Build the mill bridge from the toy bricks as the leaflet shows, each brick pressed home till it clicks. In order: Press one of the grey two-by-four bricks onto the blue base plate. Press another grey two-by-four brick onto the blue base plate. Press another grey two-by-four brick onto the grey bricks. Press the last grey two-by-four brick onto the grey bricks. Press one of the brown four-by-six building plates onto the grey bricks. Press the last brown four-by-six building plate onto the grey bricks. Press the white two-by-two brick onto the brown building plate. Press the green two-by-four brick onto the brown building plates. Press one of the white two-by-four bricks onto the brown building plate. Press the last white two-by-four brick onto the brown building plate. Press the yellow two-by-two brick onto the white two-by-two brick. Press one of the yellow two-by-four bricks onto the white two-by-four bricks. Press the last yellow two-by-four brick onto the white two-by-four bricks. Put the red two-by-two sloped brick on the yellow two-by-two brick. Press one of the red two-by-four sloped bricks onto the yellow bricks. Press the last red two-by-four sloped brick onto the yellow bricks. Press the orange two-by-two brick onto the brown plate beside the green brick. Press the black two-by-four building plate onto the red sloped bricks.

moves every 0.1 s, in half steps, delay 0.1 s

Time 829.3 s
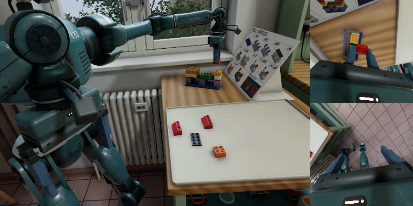C528 R462563311500600500446500416110e409541270 L573580494500600499452499412030e498530499

L519524519502498498500
L507518505
L502512498
L500508498
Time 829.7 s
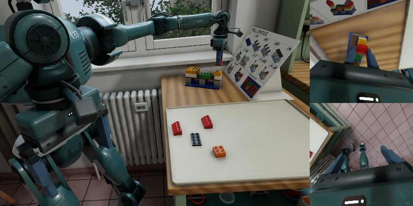C528 R462563311500600500446500416110e409540270 L576584496500600500453500412030e500530498

L500506500
hold
hold
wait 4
L500516498
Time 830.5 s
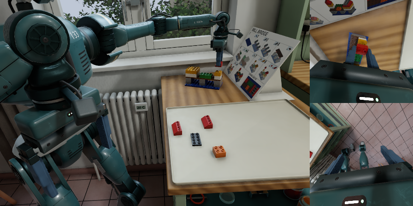C528 R462563311500600500446500416110e409541270 L575584496500600500453500412030e500530498

L498530498
L498528498
L500522500e502498500
L500516500e502496498
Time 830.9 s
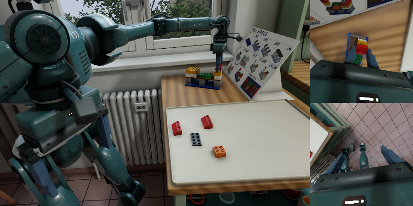C528 R462563311500600500446500416110e409541270 L575589496500600500453500412030e500531498

L500514500e502500500
L500518500e502504500
L500526500e502504500
L500528500e500504500
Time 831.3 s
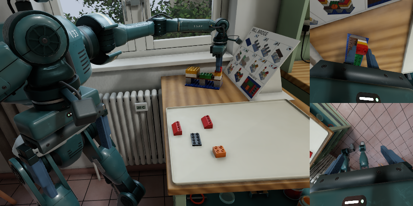C528 R462563311500600500446500416110e409540270 L575592496501600500453500412030e500531498

L500530500498500500500e497504504
L500530500500500502500e502504500
L500528500501500506500
L500522500
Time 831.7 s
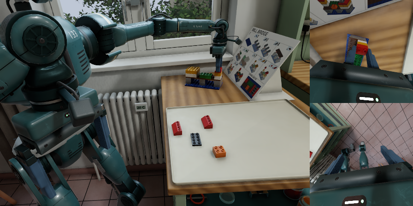C528 R462563311500600500446500416110e409540270 L575592496502600500453501412030e500531498

L498516502499500504500
L498514502500500502500
hold
hold
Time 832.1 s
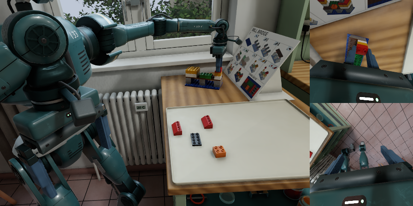C528 R462563311500600500446500416110e409541270 L575592496501600500453500412030e500531498

L500508500
L500502500499500504510
L498500500500500502509
hold
hold
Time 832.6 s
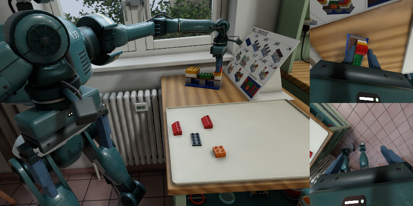C528 R462563311500600500446500416110e409540270 L575592496500600500453500412039e500531498

L500496500
L502484500
L498470498500502500500
L488462484500504500500
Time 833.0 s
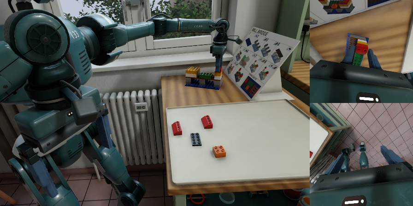C528 R462563311500600500446500416110e409540270 L575591496500600500453500412039e500531498

L477464466500510500534
L459478441500528500500
L444492422500546502500
L439500413500562502500
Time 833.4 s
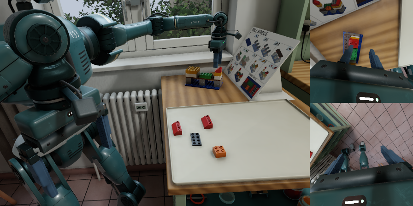C528 R462563311500600500446500416110e409540270 L570583488501600500444500417053e496530502

L440506411500576500500
L440510411500580500500
L440510411500580502500
L440510411500578502500
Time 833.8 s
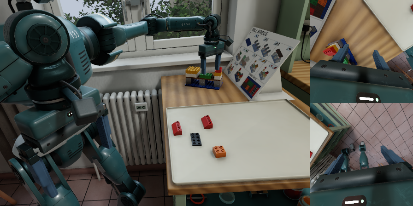C528 R462563311500600500446500416110e409540270 L557584469501600501409501458073e490530505

L440510411498580502500
L440510411498580502500
L440510411500580502500
L440510411500578502500
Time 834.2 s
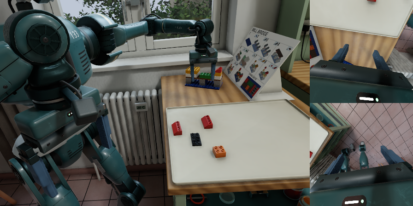C528 R462563311500600500446500416110e409540270 L541586447500600500403500525073e493530504

L440510411500578500500
Re502500500 L440508411500578500500e540494468
L442508411500578502500
L442510411500578502500
